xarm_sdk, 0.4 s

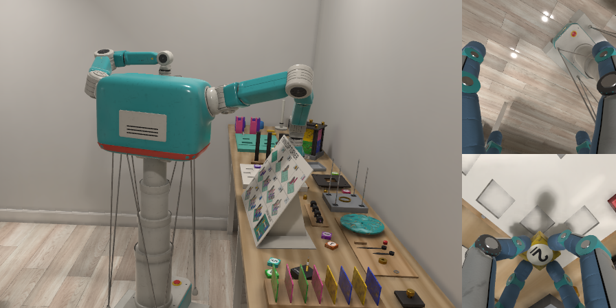R 166 -557 73, 1 0 -100, 26 -97 0, 27, tips 0 -20 122, 21 0 123, 0 20 123, -19 0 123. L 378 109 278, 1 0 -100, -5 -100 0, 126, tips 0 73 123, 73 0 123, 0 -73 123, -73 0 123. Base. Camera -1600 -657 665, 94 20 -29, 22 -97 6
right.set_servo_cartesian([166.4, -556.7, 72.6, -179.9, -0.7, 15.1])
right.set_gripper_position(183)
right.move_thumb(0.0, -20.1, 122.5)
right.move_index(21.2, 0.0, 122.6)
right.move_middle(0.0, 20.4, 122.5)
right.move_ring(-19.1, 0.0, 122.6)
left.set_servo_cartesian([377.7, 109.1, 277.6, -179.9, -0.3, -3.1])
left.set_gripper_position(850)
left.move_thumb(0.0, 72.7, 123.1)
left.move_index(72.8, 0.0, 123.1)
left.move_middle(0.0, -72.8, 123.1)
left.move_ring(-72.8, 0.0, 123.1)
base.move(0.0, 0.0, 0.0)

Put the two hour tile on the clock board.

right.set_servo_cartesian([173.3, -540.4, 40.6, -180.2, -0.5, 14.3])
right.set_gripper_position(81)
right.move_thumb(0.0, -12.5, 118.6)
right.move_index(8.4, 0.0, 117.3)
right.move_middle(0.0, 8.6, 117.4)
right.move_ring(-6.4, 0.0, 116.7)
left.set_servo_cartesian([378.2, 109.2, 277.5, -179.9, -0.3, -3.1])
